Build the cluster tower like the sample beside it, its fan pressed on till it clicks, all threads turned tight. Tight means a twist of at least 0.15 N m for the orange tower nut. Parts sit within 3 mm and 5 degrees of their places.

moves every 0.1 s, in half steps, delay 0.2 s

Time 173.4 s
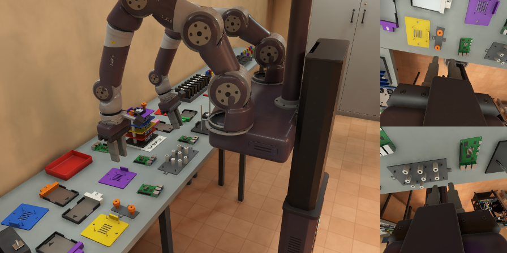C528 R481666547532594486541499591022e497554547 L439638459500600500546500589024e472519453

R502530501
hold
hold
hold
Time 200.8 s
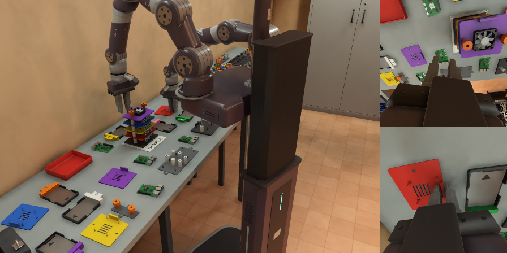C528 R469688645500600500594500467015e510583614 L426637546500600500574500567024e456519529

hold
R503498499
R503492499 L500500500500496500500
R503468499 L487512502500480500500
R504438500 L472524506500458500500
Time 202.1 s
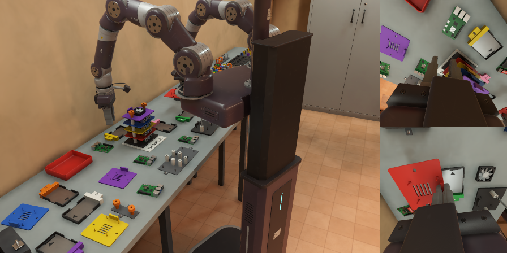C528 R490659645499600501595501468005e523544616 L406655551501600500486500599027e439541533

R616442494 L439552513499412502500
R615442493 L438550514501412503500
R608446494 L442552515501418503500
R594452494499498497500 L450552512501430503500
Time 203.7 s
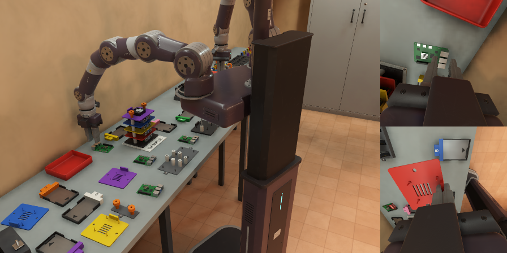C528 R533637644500600500595500470005e549520612 L385678559500600500406500534027e430573537

hold
hold
hold
L501520498
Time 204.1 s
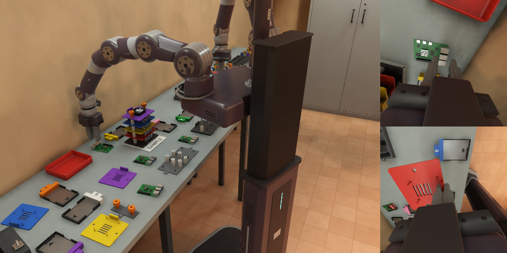C528 R533637644500600500595500470005e549520612 L385678560500600500406500534027e430573537

L501540498
L504544497
L501532498
L503518499
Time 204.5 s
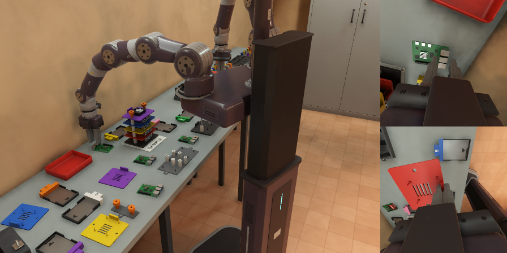C528 R533637644500600500595500470005e549520612 L385684560500600500406500534027e430579537

hold
hold
hold
L501498498500500500473
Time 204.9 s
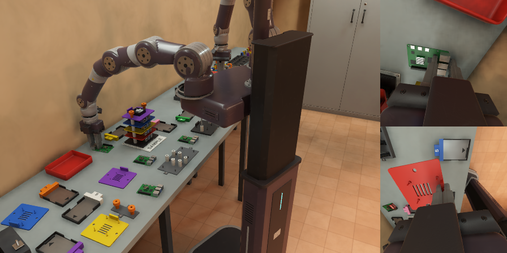C528 R533637644500600500595500470005e549520612 L385687560500600500406500534027e430582537

hold
hold
hold
L503492499
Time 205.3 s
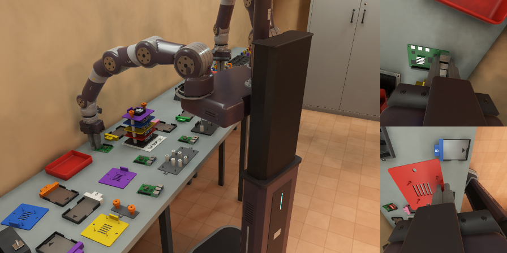C528 R533637644500600500595500470005e549520612 L385687560500600500406500534018e430582537

L503466499
L503432499
L503396499
L506372501500504500500
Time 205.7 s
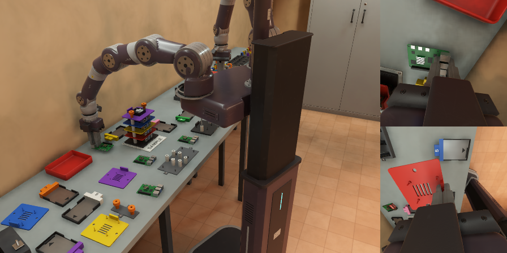C528 R533637644500600500595500470005e549520612 L385681560500600500406500534018e430575537

L518366505500516500500
L532370512498532499500
L553380524499556497500
L571396533499574497500
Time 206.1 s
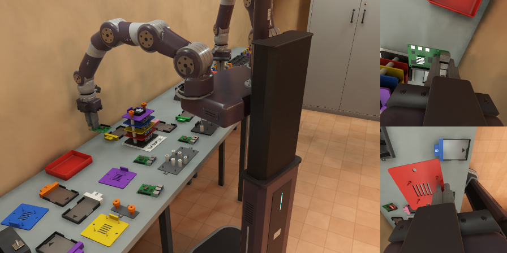C528 R533637644500600500595500470005e549520612 L388655561499600500411499545018e435551537

L583420540498588499500
L589446541498594499500
L591464542499598497500
L589478541499598497500
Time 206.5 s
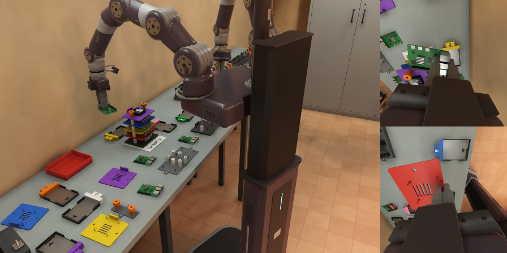C528 R533637644500600500595500470005e549520612 L404638569498600500451499587018e446534540

L590488544499598497500
L591494542499598497500
L589498541501596498500
L591502542501598498500
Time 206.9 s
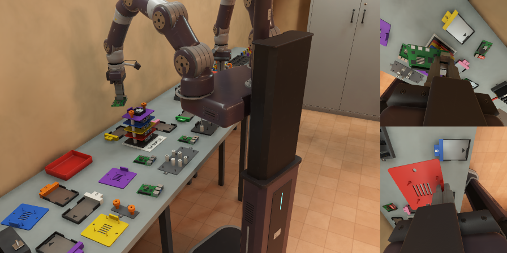C528 R533637644500600500595500470005e549520612 L422636578499600500518501598018e457528545

L591504542501598498500
L591504542501598498500
L589504541500598500500
L589506541500596500500
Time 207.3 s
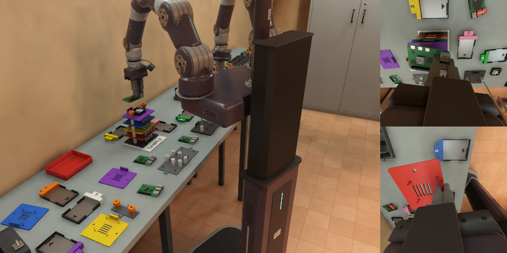C528 R533637644500600500595500470005e549520612 L440636588499600500577500564018e466526551

L589506541499596497500
L589506541499596497500
L581506539501592498500
L572508534501580498500
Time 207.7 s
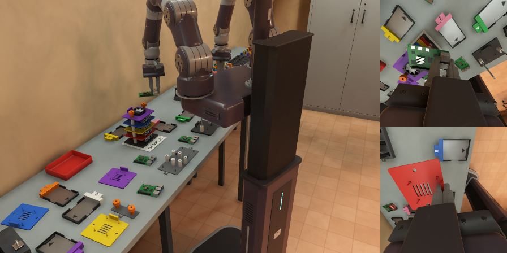C528 R533638644500600500595500470005e549520612 L458638597500600499600500501018e476527557

L553516524501558498500
L534524513500536500500
L516520504500518500500
hold
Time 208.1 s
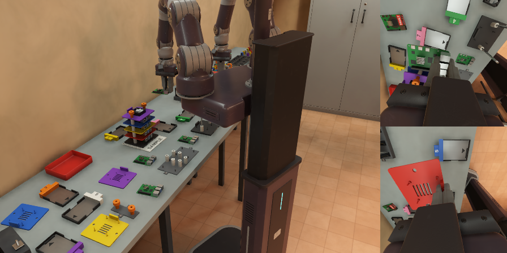C528 R533638644500600500595500470005e549520612 L470642603500600499591500459018e482530561

hold
hold
hold
hold
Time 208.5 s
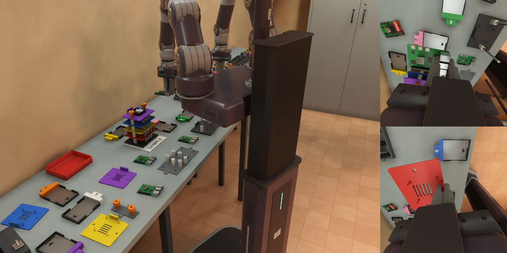C528 R533638644500600500595500470005e549520612 L470643603500600499590500456018e483531562

L497498496
hold
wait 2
B498498500
B489492500
